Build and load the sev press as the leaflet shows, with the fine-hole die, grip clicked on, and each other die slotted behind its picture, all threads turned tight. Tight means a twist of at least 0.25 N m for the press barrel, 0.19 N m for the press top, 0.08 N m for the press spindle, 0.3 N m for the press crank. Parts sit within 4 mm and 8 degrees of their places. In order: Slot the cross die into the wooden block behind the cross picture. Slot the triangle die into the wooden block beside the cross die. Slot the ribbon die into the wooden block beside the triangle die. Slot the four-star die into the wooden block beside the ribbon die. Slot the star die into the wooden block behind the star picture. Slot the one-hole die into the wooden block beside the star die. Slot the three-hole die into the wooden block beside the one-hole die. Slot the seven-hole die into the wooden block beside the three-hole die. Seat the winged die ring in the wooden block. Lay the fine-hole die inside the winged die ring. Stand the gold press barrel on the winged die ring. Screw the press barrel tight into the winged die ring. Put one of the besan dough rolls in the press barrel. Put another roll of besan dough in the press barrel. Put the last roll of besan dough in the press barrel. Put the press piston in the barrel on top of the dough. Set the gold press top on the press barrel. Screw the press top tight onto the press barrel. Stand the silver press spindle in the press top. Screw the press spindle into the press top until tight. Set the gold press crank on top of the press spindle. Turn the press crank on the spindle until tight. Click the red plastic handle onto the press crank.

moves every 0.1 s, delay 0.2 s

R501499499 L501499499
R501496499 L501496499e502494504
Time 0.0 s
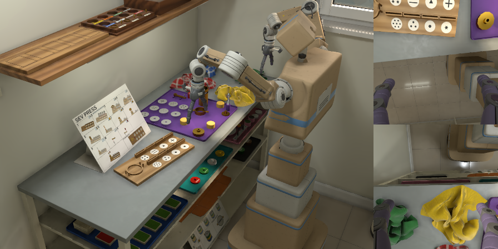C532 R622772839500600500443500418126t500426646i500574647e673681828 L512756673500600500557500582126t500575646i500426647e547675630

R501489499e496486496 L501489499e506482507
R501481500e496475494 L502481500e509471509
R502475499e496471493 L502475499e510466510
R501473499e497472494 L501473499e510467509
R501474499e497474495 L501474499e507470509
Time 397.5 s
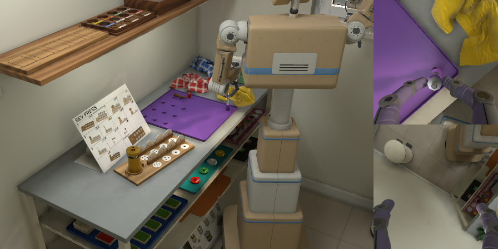C532 R719720796500600500400500502126t500426646i500574647e732623746 L562797797493598520595500533024t500519645i500479646e540744723

hold
L499499499500507500500
L498499498500519500500t500500501
L498499498500527500500
L499499498500530500500
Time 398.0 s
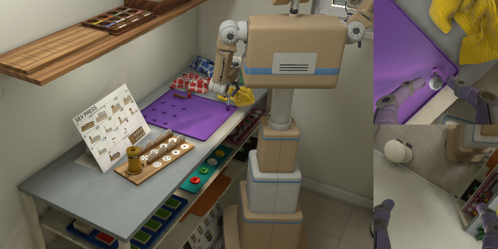C532 R719720796500600500400500502126t500426646i500574647e732623746 L562797797496598521598500520032t500525646i500476646e542744721

L499499498500523500500
L499499498500512500500
L499499499
hold
hold
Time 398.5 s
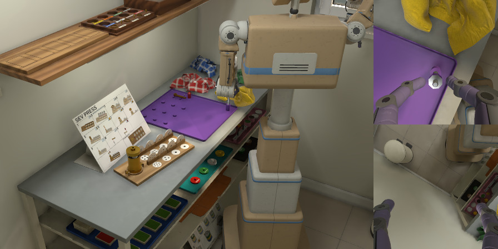C532 R719720796500600500400500502126t500426646i500574647e732623746 L562797797502598521599500487031t500524646i500476646e549745718

L499499500t500494500i500504501
L499499501
L499499501t500494499i500504500
Lt500494500i500506500
Lt500495500i500506500
L499498499t500499500i500502500
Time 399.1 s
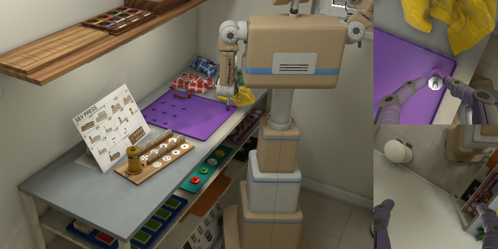C532 R719720796500600500400500502126t500426646i500574647e732623746 L562797798502598521599500488021t500518646i500480647e549745718

Lt500491496i500515494
Lt500482491i500528486
Lt500475487i500536479
hold
Lt500475487i500536480
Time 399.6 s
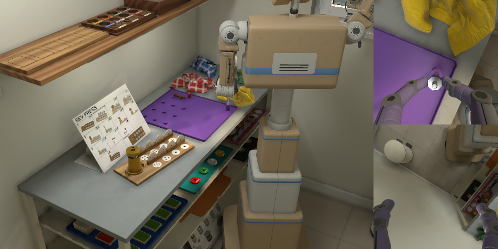C532 R719720796500600500400500502126t500426646i500574647e732623746 L562797798502598521599500488016t500515646i500483646e549745718

L499498499
L499496499
L499494499
L499492499
L500489499
L500486499
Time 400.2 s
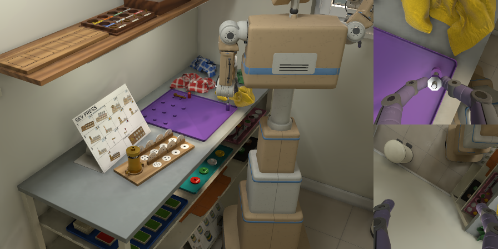C532 R719720796500600500400500502126t500426646i500574647e732623746 L562796798502598521599500488015t500515645i500483646e548745719

L499483499
L499481499
L499481499
L499483499
L499486499
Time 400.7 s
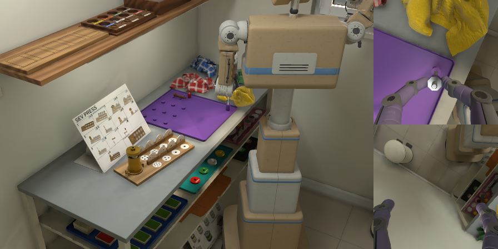C532 R719720796500600500400500502126t500426646i500574647e732623746 L562788798502598521599500488015t500515645i500483646e547745720

L499489499
L499494499
hold
hold
L490498489499496501500
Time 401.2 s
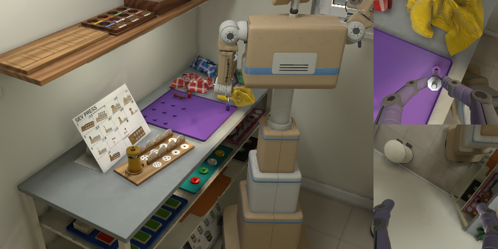C532 R719720796500600500400500502126t500426646i500574647e732623746 L562782798502598521599500488015t500515645i500483646e546744722

L479497479498492503500
L469498473497490504500e485499482
L463500470496489504500e486499479
L459502469496489503500e485498477
L456504469496489504500e485497476
